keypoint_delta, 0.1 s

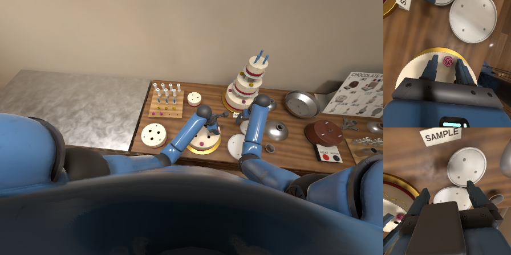R 350 744 389, 0 100 0, 99 0 -11, 94. L 159 732 331, 44 90 0, 0 0 -100, 44. Base. Camera 854, 0 90 43, 100 0 0

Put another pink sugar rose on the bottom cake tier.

R500500500 L465491515501501502499501502 B500500500
